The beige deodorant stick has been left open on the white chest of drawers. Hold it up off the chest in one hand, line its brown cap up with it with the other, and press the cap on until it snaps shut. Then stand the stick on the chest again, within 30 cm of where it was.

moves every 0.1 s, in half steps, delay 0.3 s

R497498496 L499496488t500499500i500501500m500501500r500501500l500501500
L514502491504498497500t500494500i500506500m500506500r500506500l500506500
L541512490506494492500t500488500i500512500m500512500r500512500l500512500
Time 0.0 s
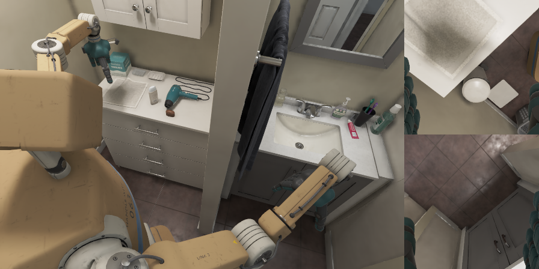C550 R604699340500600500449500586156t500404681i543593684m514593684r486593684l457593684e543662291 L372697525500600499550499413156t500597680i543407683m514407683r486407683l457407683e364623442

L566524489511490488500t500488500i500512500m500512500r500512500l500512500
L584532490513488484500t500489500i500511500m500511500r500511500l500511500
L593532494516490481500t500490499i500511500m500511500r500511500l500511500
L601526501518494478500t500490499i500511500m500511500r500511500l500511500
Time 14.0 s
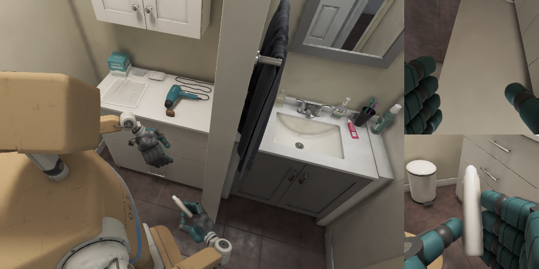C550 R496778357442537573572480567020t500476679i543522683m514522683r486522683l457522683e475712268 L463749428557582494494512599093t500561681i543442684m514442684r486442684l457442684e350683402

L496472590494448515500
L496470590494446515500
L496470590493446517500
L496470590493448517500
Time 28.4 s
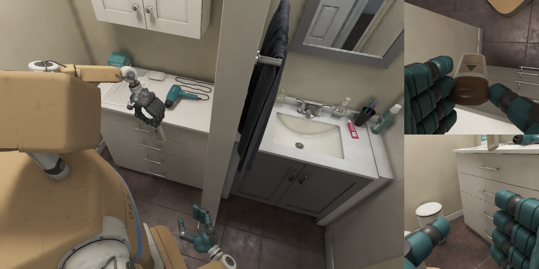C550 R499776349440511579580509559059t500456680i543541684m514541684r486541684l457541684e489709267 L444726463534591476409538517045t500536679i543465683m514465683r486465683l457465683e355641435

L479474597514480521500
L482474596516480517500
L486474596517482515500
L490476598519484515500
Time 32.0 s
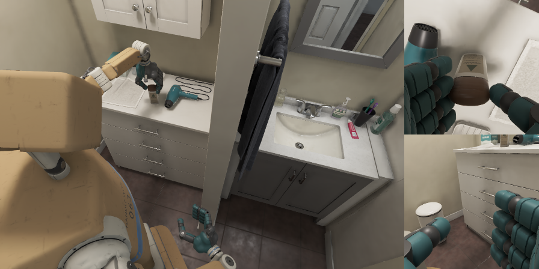C550 R499776349440511579580509559059t500456680i543541684m514541684r486541684l457541684e489709267 L433726530505599512401507488049t500538679i543464684m514464684r486464684l457464684e395655446

L499464493t500518501i500487500m500485500r500484500l500487500
R499496497 L502442488t500520501i500483500m500482500r500482500l500483500
L509426478t500517501i500486500r500486500l500486500
L518424460t500510500i500492500l500492500
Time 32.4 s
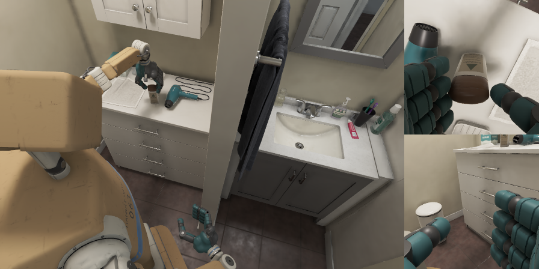C550 R499776350440511579580509559059t500456680i543541684m514541684r486541684l457541684e489709267 L433724530505599512401506488063t500544680i543456684m514456684r486456684l457456684e394654447

L529428443500500500500
L534440434t500503500
L535450433
L529462443
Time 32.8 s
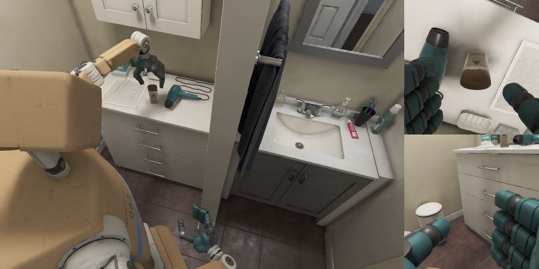C550 R499776350440511579580509559059t500456680i543541684m514541684r486541684l457541684e489709267 L436711525505599512401506488090t500559680i543443684m514443684r486443684l457443684e388650447

L522472457
L511484474
hold
hold
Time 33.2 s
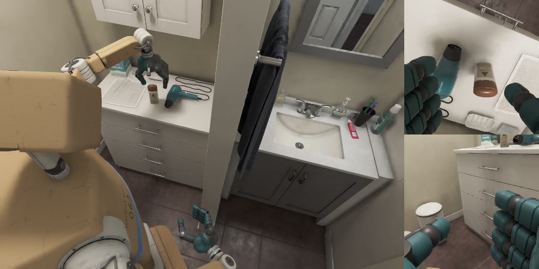C550 R499776349440511579580509559059t500456680i543541684m514541684r486541684l457541684e489709267 L443702512505599513401506488092t500560680i543443684m514443684r486443684l457443684e381646446

hold
hold
hold
hold
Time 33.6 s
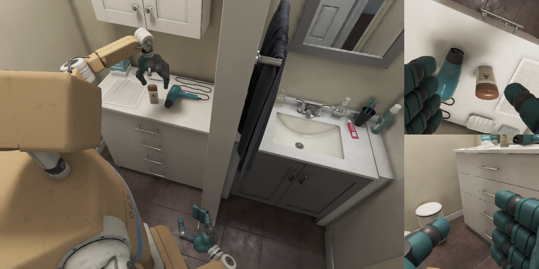C550 R499776350440511579580509559059t500456680i543541684m514541684r486541684l457541684e489709267 L444701511505599512401506488092t500560680i543443684m514443684r486443684l457443684e380645446

hold
hold
hold
hold
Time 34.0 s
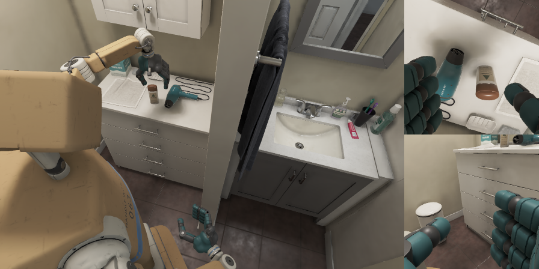C550 R499776350440511579580509559059t500456680i543541684m514541684r486541684l457541684e489709267 L444701510505599512401506488092t500560680i543443684m514443684r486443684l457443684e380645446

hold
hold
hold
hold
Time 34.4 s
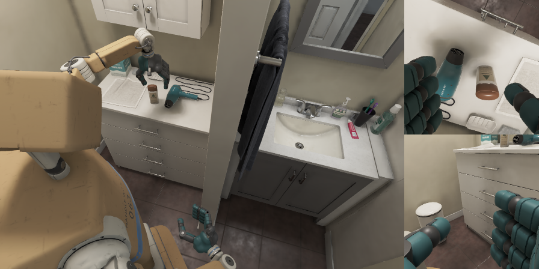C550 R499776350440511579580509559059t500456680i543541684m514541684r486541684l457541684e489709267 L444701511505599512401506488092t500560680i543443684m514443684r486443684l457443684e380645446

hold
hold
hold
hold
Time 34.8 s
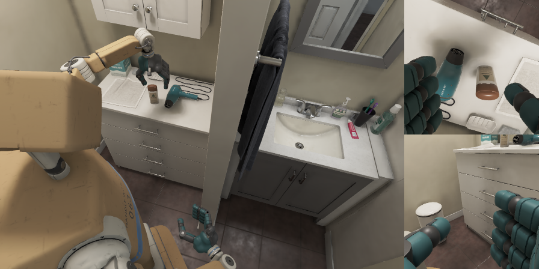C550 R499776350440511579580509559059t500456680i543541684m514541684r486541684l457541684e489709267 L444701510505599512401506488092t500560680i543443684m514443684r486443684l457443684e380645446

done
